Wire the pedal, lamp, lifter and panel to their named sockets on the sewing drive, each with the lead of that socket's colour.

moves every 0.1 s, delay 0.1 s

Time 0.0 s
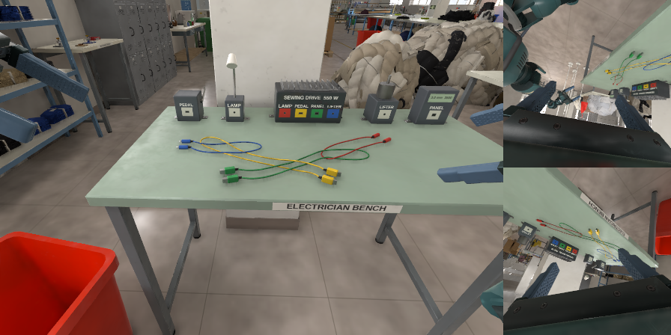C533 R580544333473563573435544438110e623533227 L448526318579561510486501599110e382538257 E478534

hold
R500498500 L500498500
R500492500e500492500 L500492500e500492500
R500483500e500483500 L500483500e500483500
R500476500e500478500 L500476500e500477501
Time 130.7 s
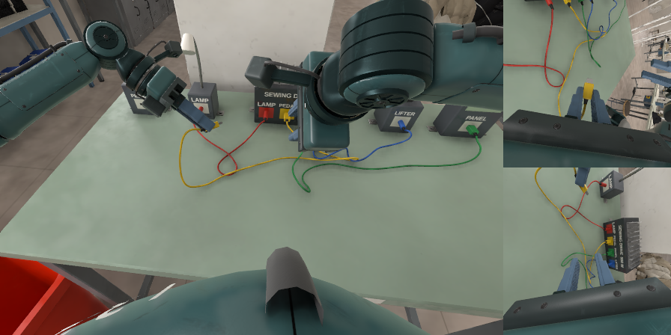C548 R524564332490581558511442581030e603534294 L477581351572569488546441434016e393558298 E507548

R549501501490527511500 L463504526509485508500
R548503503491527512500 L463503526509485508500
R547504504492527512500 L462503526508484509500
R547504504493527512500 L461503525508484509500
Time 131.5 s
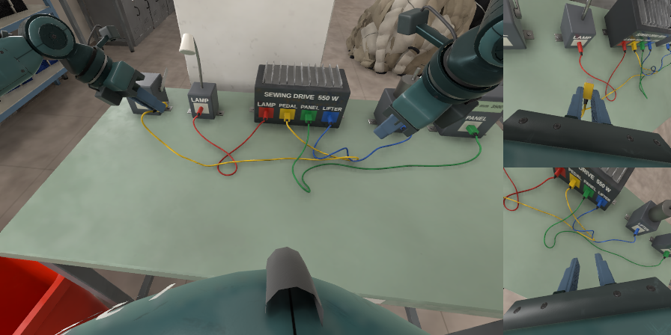C548 R564567335499589545583476550030e625539270 L445584373546582533584471453016e383552290 E507548

R545505508501527514500 L461501526505484511500
R542505508502525513500 L462501527505484511500
R539505508503523512500 L462503527504484511500
R532504507503518510500 L466501527503486511500
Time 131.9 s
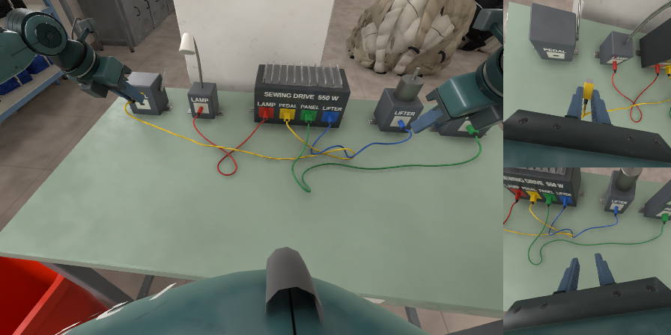C548 R583569339499588548599494515030e631542258 L429585384524585547596488473016e384550291 E507548

R524503506503513507500 L470501525502487510500
R515502504502508504500 L478501522501490507500
R507501502501504501500 L485500519501494504500
L492500513500497502500
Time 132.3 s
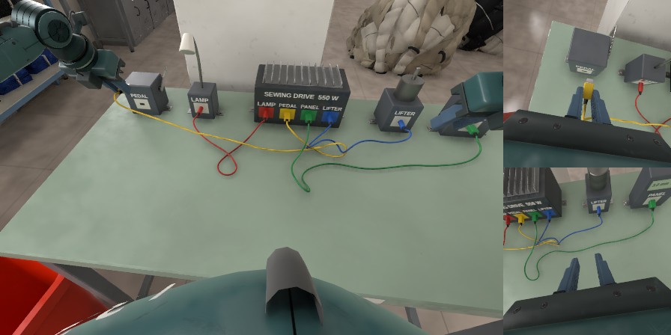C548 R590570340499586551600500501030e632542253 L419585394507586551599499487016e388549296 E507548

L497500506500499501500
hold
L500500500
hold
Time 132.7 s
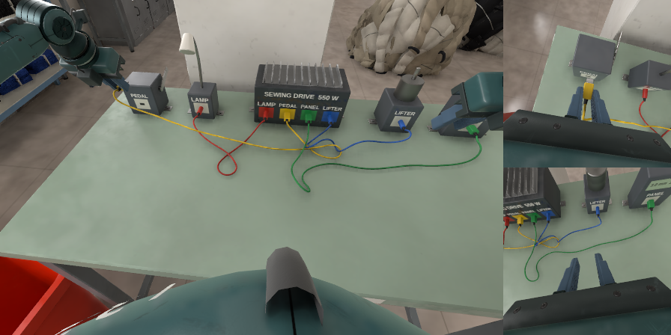C548 R590570340499586551600500501030e632542254 L418585395506586551599500488016e389549297 E507548

hold
hold
hold
hold
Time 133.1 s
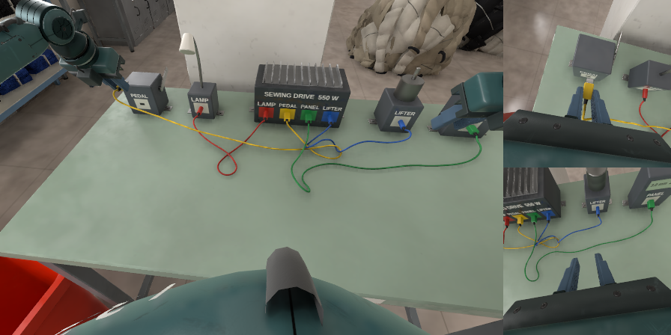C548 R590570340499586550600500501030e632542254 L418585395506586551599500488016e389549297 E507548

hold
L501509499
L501519499
L501527499
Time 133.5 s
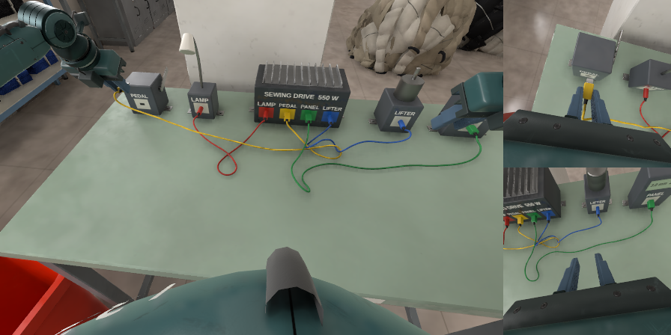C548 R590570340499586551600500501030e632542254 L418589395506586551599500488016e389551297 E507548

L502529500
L502530502
L502529504e503507500
L501524506
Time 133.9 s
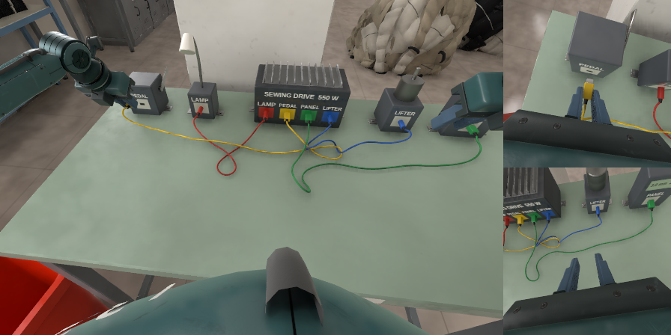C548 R590570340499586550600500501030e632542254 L419601396506586551599500488016e390555297 E507548

L501516508501500500500
L501509508
L501504506
L501501503
